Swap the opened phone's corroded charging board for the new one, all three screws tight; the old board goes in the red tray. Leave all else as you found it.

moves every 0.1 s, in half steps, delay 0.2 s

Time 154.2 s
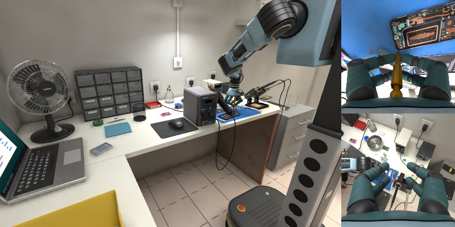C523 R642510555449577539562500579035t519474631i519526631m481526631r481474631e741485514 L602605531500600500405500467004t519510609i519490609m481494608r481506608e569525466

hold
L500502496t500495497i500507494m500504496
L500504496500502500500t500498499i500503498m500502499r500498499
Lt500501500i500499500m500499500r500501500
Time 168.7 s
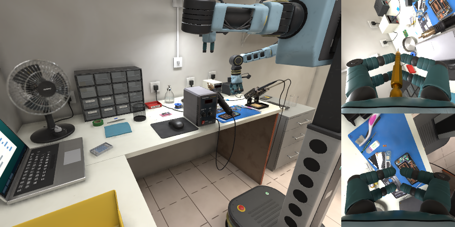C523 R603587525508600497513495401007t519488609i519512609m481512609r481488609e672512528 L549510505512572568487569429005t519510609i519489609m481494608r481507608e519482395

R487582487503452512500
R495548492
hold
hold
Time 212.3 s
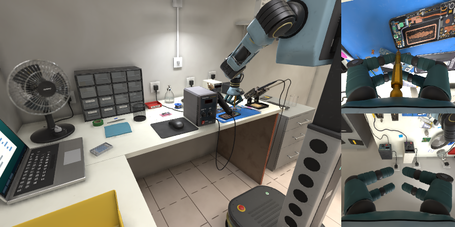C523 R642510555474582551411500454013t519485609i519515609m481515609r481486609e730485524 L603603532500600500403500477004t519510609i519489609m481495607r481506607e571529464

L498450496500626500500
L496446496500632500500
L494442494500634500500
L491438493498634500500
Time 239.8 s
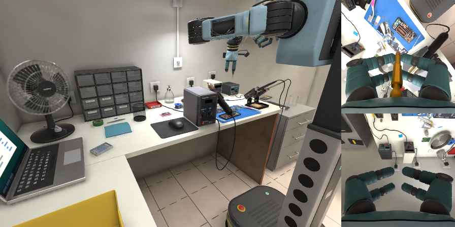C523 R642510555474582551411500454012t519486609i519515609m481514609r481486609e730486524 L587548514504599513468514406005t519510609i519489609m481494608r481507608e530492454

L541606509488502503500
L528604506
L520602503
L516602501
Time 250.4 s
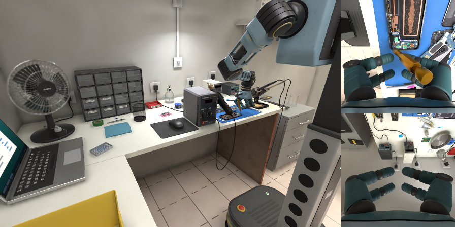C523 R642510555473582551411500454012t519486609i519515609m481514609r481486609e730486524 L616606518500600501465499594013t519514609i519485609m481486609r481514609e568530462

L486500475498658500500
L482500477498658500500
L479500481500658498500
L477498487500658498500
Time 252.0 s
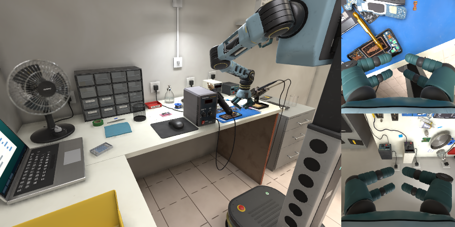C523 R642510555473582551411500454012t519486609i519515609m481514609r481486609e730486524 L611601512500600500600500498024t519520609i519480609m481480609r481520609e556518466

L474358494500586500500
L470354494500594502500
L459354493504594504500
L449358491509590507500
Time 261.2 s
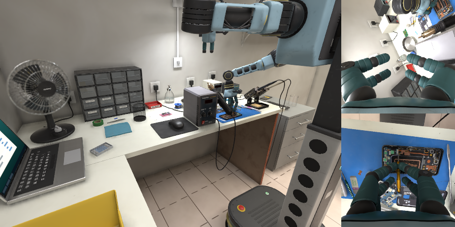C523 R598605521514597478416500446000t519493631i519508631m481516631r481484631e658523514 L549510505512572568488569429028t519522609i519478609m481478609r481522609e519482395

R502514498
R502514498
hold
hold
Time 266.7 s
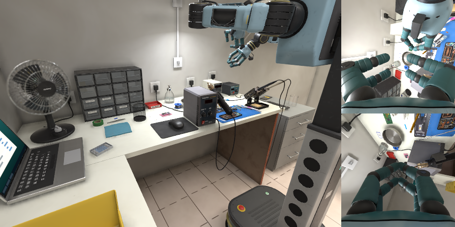C523 R594533540426566509522537410000t519496630i519506632m481506629r481495629e710499531 L589506531491570570539567437028t519522609i519478609m481478609r481522609e529475452

R498446526528456534500
R497458520522466527500
R497466514517472521500
R493468509517474519500t500506497i500488494m500496498r500504498e477572485
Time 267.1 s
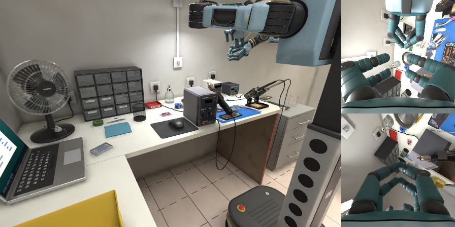C523 R594523545413549496536557426000t519496630i519506632m481506629r481495629e716499530 L589506531491571570539567437028t519522609i519478609m481478609r481522609e529475452

R499476508513480515500t500501499i500494497m500502500r500498500e472590478
R502488506i500495497e479578479
Rt500501499m500501500r500498500
R502500500500500502500
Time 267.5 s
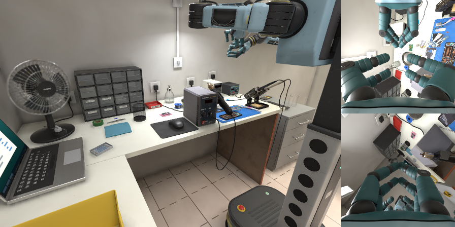C523 R593518547410541487540567437000t519494630i519507632m481508629r481493629e713509527 L589506531491571570539567437028t519522609i519478609m481478609r481522609e529475452

hold
hold
R500498498r500501500 B501501500
Rt500497501i500501500m500504502r500496502 B508506500
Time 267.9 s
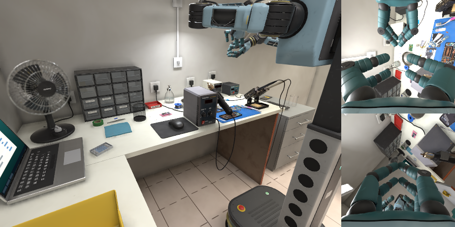C523 R593518547409540487539567437000t519494630i519507631m481508629r481492629e713511526 L589506531491571570539567437028t519522609i519478609m481478609r481522609e529475452

Rt500499501i500501500m500500502r500500502 B520515500
Ri500499500m500499502 B532524500
Rt500501500m500497501r500502501 B541530499
Rt500502500m500496501r500504501 B546534499
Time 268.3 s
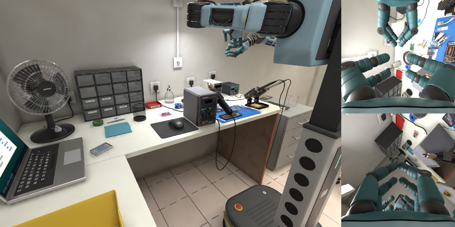C523 R587517551409540487539568437000t519493631i519508632m481509631r481491631e704511531 L582505534491570571538568437028t519522609i519478609m481478609r481522609e521476456

Rm500496500 B548536499
Rt500504498i500493497m500494497r500506498 B545534500
Rt500509495i500485492m500486492r500513493 B539529500
Rt500512493i500480489m500481489r500518489 B529522500
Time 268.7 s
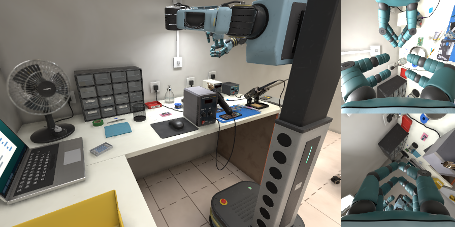C523 R563518562410541487539567437000t519494631i519507632m481507632r481493632e684511541 L559506546492571570539567437028t519522609i519478609m481478609r481522609e500475467

Rt500505498i500490496m500491496r500508496 B517513499
Rt500502499i500495498m500496498r500503498
Rt500501499m500497498
Ri500495498r500503498
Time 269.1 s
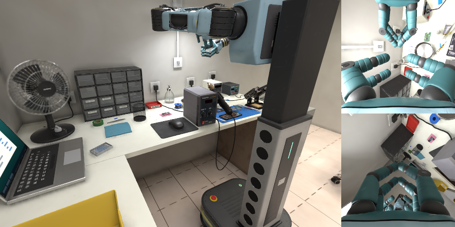C523 R554518567410541487539567437000t519495630i519506631m481505631r481494631e675511545 L549506550492571570539567437028t519522609i519478609m481478609r481522609e491475472

Rt500502499
hold
Ri500496498
hold
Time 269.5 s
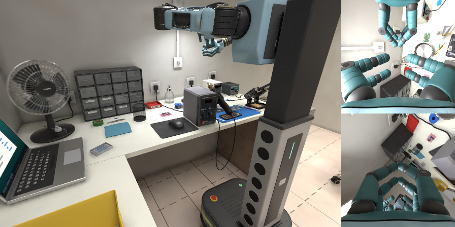C523 R556518566409540487539567437000t519493630i519506631m481506630r481493630e675511545 L551506550491571570539567437028t519522609i519478609m481478609r481522609e491475472

hold
Rt500502499
hold
hold
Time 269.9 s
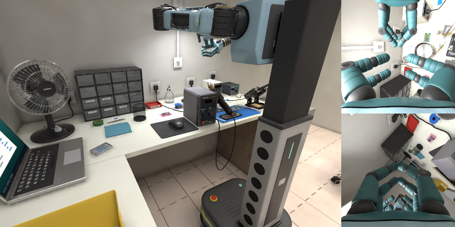C523 R555518566409540487539567437000t519493630i519506631m481506630r481493630e675511545 L551506550491571570539567437028t519522609i519478609m481478609r481522609e491475472

hold
hold
Rm500497499 L462498472500514506500
Rt500499500i500500499m500500499r500500499 L422498447499530512500
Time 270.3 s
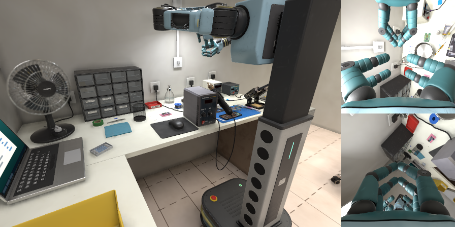C523 R555518567409540487539567437000t519493630i519506631m481506630r481493630e675511545 L551506550492571570539567437028t519522609i519478609m481478609r481522609e491475472

Rt500493500i500507500m500506500r500494500 L387498427499542518500
R498502494500502496500t500489501i500512501m500511501r500490501 L372498418499546518500
R503520490495514480500i500511501 L368498416499548520500
R513540487489526461500 L370498418499548520500
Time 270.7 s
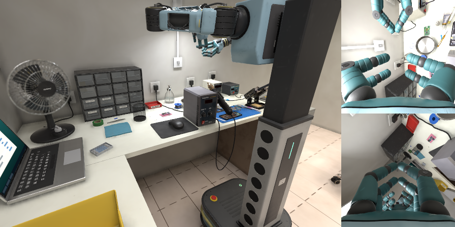C523 R555518566409541487539567437007t519488631i519511631m481510630r481489630e675511545 L537506542499570571521570431028t519522609i519478609m481478609r481522609e481478452

R521556487484538445500i500503500 L373496420497548520500
R523562486484544437500t500500499m500501500r500499500 L381496424499546520500
R523566486484546435500t500501500i500499500 L412496444499534514500
R519570487484546435500 L448496467
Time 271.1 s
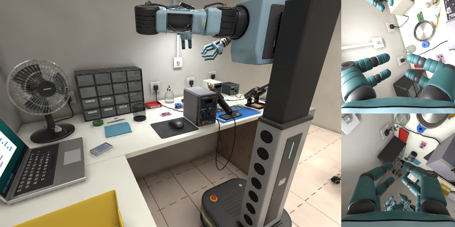C523 R558526565421561498542552426020t519482631i519518632m481517631r481483631e674507547 L517506529510572569495570429028t519522609i519478609m481478609r481522609e479481423

R517576485484546433500
R515586479484544433500r500501500
R510598469484544435500t500501500m500499500
R501608460486542437500
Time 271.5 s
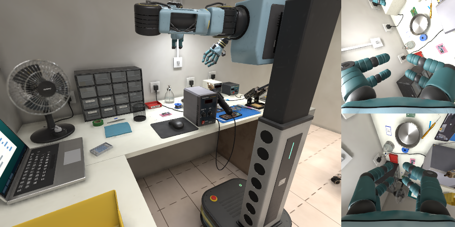C523 R560537563444582506538533413018t519483631i519517632m481517631r481483631e668505550 L510505525513572568487570429028t519522609i519478609m481478609r481522609e480482416

R495616452486538443500
R489622447489534449500
R486624445489532453500 L502500498
R485624447489530455500
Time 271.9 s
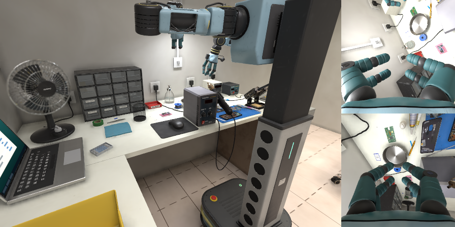C523 R561555557475597508525514404017t519484631i519517632m481516631r481484631e653506551 L510505525513572568487569429028t519522609i519478609m481478609r481522609e480482416

R487620451489528459500
R489618457492524464500
R494608466494516474500
R497600478497510484500
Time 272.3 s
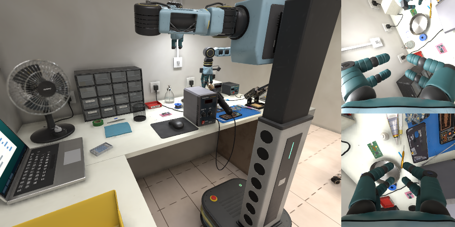C523 R559575550501600503511503401017t519484631i519517632m481516631r481484631e637513547 L510505525513572568487569429028t519522609i519478609m481478609r481522609e480482416

R501592488
R502584496
R504560498
hold
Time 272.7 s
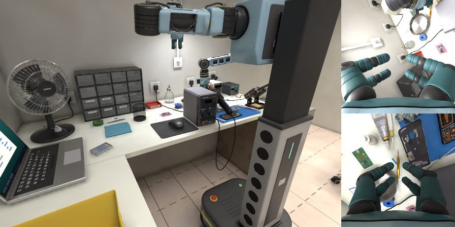C523 R558593546511599500505500400017t519484631i519517632m481516631r481484631e626519539 L510505525513572568487569429028t519522609i519478609m481478609r481522609e480482416

hold
hold
hold
hold
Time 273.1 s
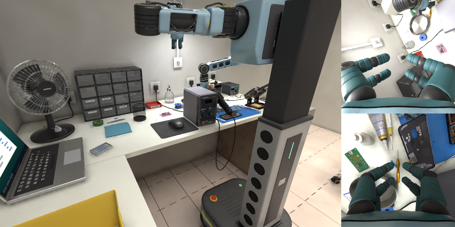C523 R558597546511599500505500400017t519484631i519517632m481516631r481484631e626521538 L510505525513572568487569429028t519522609i519478609m481478609r481522609e480482416

hold
L506498500
hold
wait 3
L504500500
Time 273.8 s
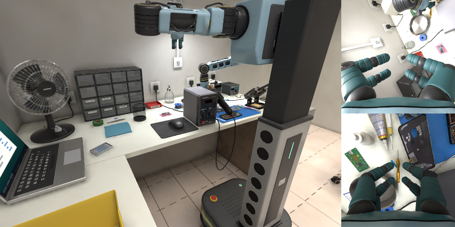C523 R558597546511599501505500400017t519484631i519517632m481516631r481484631e626521538 L510505525513572568487569429028t519522609i519478609m481478609r481522609e480482416

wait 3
Rt500507500i500496500
Ri500495500
Rt500507500
Rt500505499i500494499
Ri500494499
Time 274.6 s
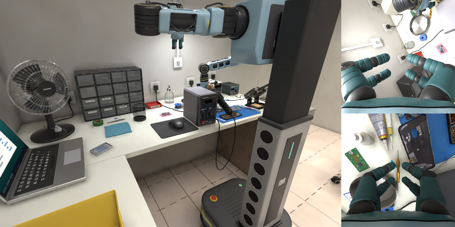C523 R558597546511599501505500400010t519489631i519514632m481516631r481484631e626521538 L511506525513572568487569429028t519522609i519478609m481478609r481522609e480482417

Ri500494499
Ri500496499
Ri500498499
hold
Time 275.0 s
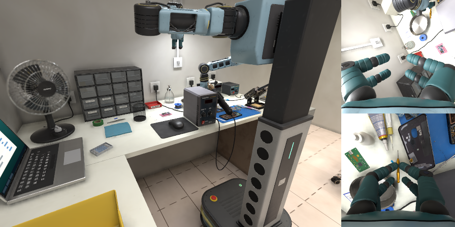C523 R558597546511599501505500400000t519493631i519508631m481516631r481484631e626521538 L510506525513572568487569429028t519522609i519478609m481478609r481522609e480482417

hold
R502526500501500508500
R502552500499500516500
R504570500499502520500
R506568500499502518500
R506552500
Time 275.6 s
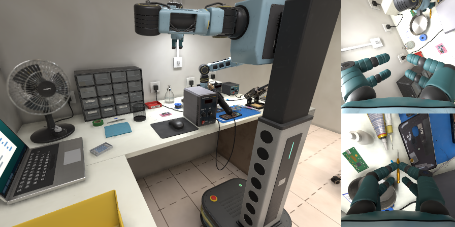C523 R558601546506600500505500400000t519493631i519508631m481516631r481484631e628523537 L510506525513572568487569429028t519522609i519478609m481478609r481522609e480482417

R504538498501500508500
R502528498
R502520498
R502514500
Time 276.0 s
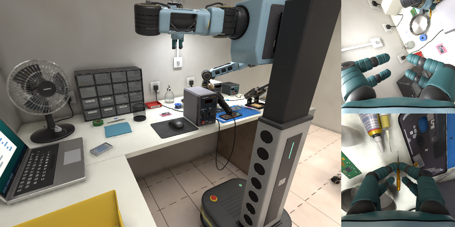C523 R558610546500600500504500400000t519493631i519508631m481516631r481484631e629526535 L511505525513572568487569429028t519522609i519478609m481478609r481522609e480482417

Ri500498500
hold
Rt500500501i500497500
Ri500496499
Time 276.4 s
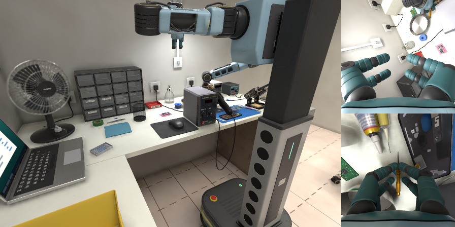C523 R558611546499600500504500400000t519493630i519507630m481516631r481484631e628527534 L511505525513572568487569429028t519522609i519478609m481478609r481522609e480482417

Rt500499501
Ri500502501m500495500r500505500
Rt500498500
Rm500495500r500505500
Rm500495500r500505500
Rm500495500r500505500
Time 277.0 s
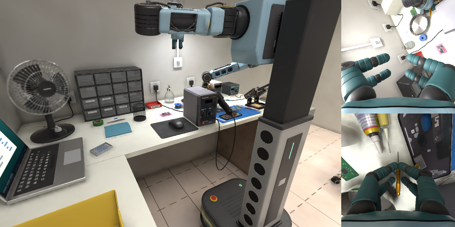C523 R558611546499600500504500400000t519493631i519507630m481513631r481487631e628527534 L511505525513572568487569429028t519522609i519478609m481478609r481522609e480482417

Rt500502499i500498499m500496498r500504498
Rt500505498i500492497m500492496r500508496
hold
Rm500492497
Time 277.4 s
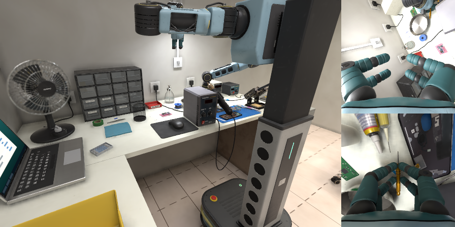C523 R558611546499600500504500400000t519492630i519507630m481511631r481489631e628527534 L511505525513572568487569429028t519522609i519478609m481478609r481522609e480482417

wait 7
R504502500
R504498500
R504496500
R504492500
R504486500t500504498i500492496m500491496r500509496
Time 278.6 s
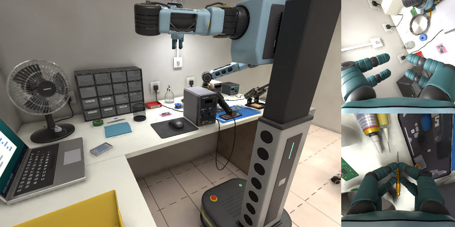C523 R558611546499600500504500400000t519493630i519507630m481511631r481489631e628527534 L511506525513572568487569429028t519522609i519478609m481478609r481522609e480482417

R502482500t500505498i500491496m500490496r500510496e501488510
R502480498m500488495r500512495
R502480498t500505498i500491496m500487495r500513495
R502484500t500506497i500490495m500486494r500514494
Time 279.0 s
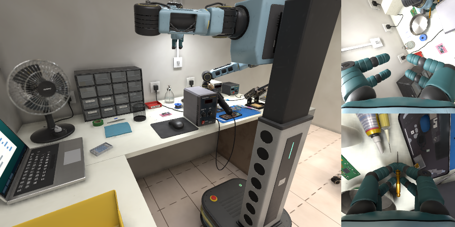C523 R558609546499600500504500400000t519494629i519504629m481511631r481489631e629526536 L511505525513572568487569429028t519522609i519478609m481478609r481522609e480481417

Rt500507497i500488494m500485493r500515493
Rt500508496i500487493m500484492r500517492
Rt500509495i500486492m500482491r500518491
Rt500510495i500485492
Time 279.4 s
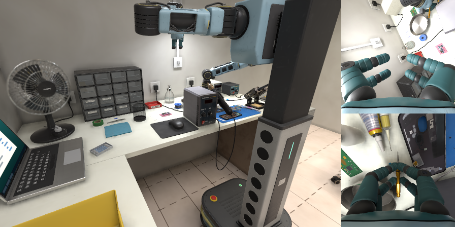C523 R558607546499600500504500400000t519494630i519505630m481510631r481490631e630525537 L510505525513572568487569429028t519522609i519478609m481478609r481522609e480481417

hold
Rr500518491
hold
R512468503502498504500t500509496i500486493m500483492r500517492
R525424510503496508500t500502499i500496498m500492497r500508497
R537386518505492514500t500499501i500501500m500496499r500504499
R543366521505490516500t500499500
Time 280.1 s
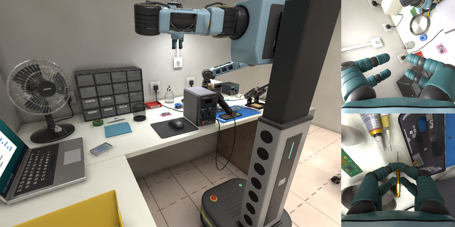C523 R559605546499600501505501400000t519494629i519505630m481510631r481490631e633524539 L510506525513572568487569429028t519522609i519478609m481478609r481522609e480481417

R542360525507486520500m500496498
R536358532508484526500i500498499m500495498r500505498
R529360542510478533500t500506497i500491495m500487494r500513494
R521366553515474539500t500510495i500484491m500481490r500519490
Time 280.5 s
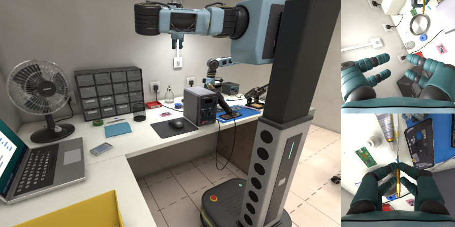C523 R564585550489599504510505401000t519492630i519507630m481511631r481489631e648517547 L511505525513572568487569429028t519522609i519478609m481478609r481522609e480481416

R514370559517472545500
R508374564517470549500i500487493m500482491
R506376566517468551500t500508496
R504380564519468551500 L504498500
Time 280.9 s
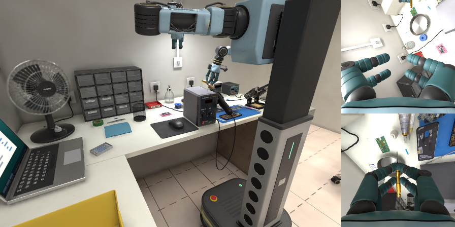C523 R567564558467594509521516404000t519494629i519504628m481510630r481490631e663510549 L511506525513572568487569429028t519522609i519478609m481478609r481522609e480481416

R500384556519468553500t500510496i500486493 L529498516500492496500
R493392545519468553500 L565498540499482490500
R486400529519468553500e545482489 L596498564499472484500
R479408515519470553500 L613498577501468482500
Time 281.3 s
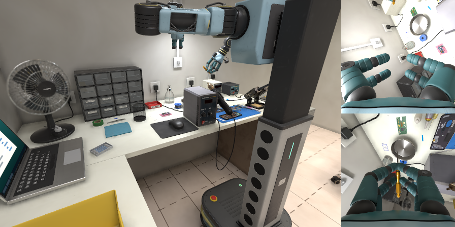C523 R566547567445583510530530409000t519493629i519504629m481510630r481490631e672506548 L511505526513572568487569429028t519522609i519478609m481478609r481522609e480481417

R472414502519470553500 L621498580501466480500
R467420488518468555500 L623498580503464480500
R465422482520468555500 L623498578503464480500e537482664
R463426478519468553500 L621496578503464480500e555484663
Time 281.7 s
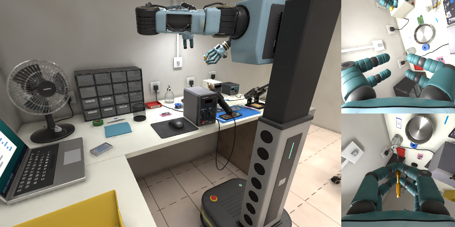C523 R562530570421561505534550420000t519494629i519505629m481510630r481490631e679504546 L529506539508572569508569428028t519522609i519478609m481478609r481522609e479480444

R471440484515476543500 L596496560501472486500e550488625
R481462489 L560498536e535492576
L527498512502492496500
hold
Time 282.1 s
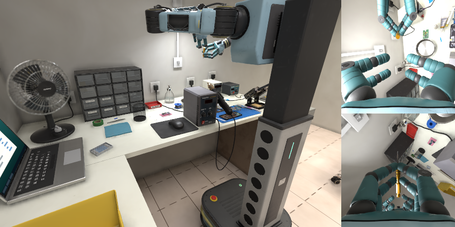C523 R557520568409540496531564430000t519494629i519505629m481510630r481490631e679507545 L545505549503571570526567431028t519522609i519478609m481478609r481522609e485478463

hold
hold
hold
hold
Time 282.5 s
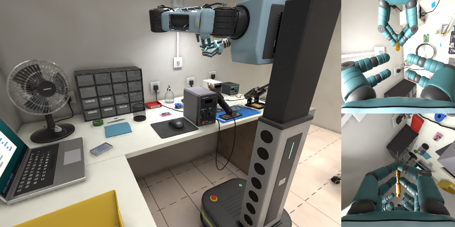C523 R556518567407535494529567432000t519494629i519505629m481510630r481490631e679508545 L549505551502571571529567432028t519522609i519478609m481478609r481522609e487477467

L500500498
L498500498
hold
hold
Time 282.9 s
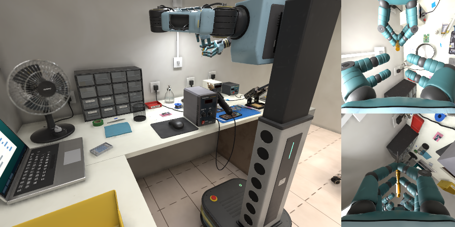C523 R556518567407535494529567432000t519494629i519505629m481510630r481490631e679508545 L548505551502571571529567432028t519522609i519478609m481478609r481522609e487478467

hold
L503512510
L504522524
L504532532
L504532534
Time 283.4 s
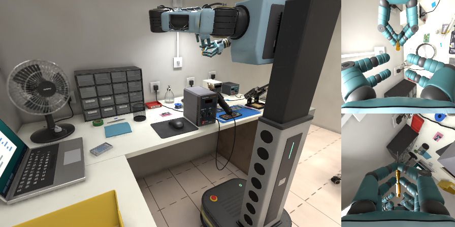C523 R556518567407535494529567432000t519494629i519505629m481510630r481490631e679508545 L548506552502571571529567432028t519522609i519478609m481478609r481522609e487478467

L502528528
L502524524
L501522520
L501520518
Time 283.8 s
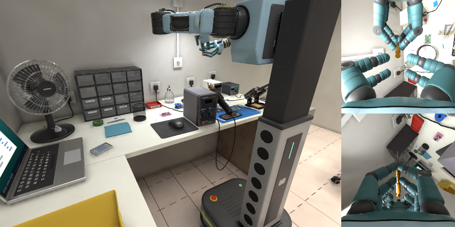C523 R556518567407535494529567432000t519494629i519505629m481510630r481490631e679508545 L549511557502571570529567432028t519522609i519478609m481478609r481522609e489480470

L501514512
L500508506
hold
hold
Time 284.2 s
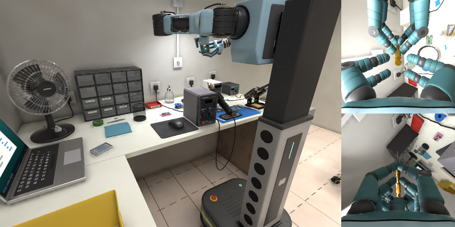C523 R556518567407535494529567432000t519494629i519505629m481510630r481490631e679508545 L549514561502571571529567432028t519522609i519478609m481478609r481522609e490482472

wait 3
L500498496
L500496496
hold
hold
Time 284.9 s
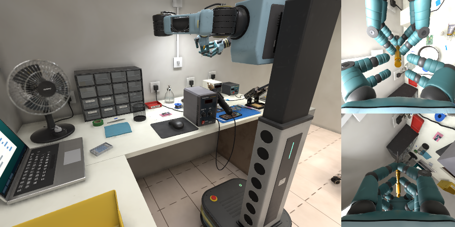C523 R556518567407535494529567432000t519494629i519505629m481510630r481490631e679508545 L549514561502571571529567432028t519522609i519478609m481478609r481522609e490482472

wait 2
L500502500
L498506500
L498506500
hold
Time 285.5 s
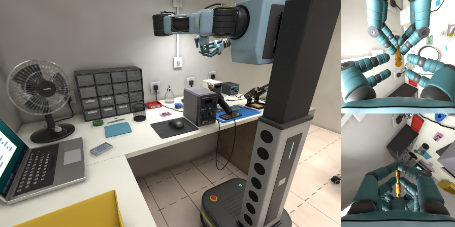C523 R556518567407535494529567432000t519494629i519505629m481510630r481490631e679508545 L549514561502571571529567432028t519522609i519478609m481478609r481522609e490482472

hold
hold
Lt500495500i500505500m500505500r500495500
hold
Lt500495500i500505500m500505500r500495500
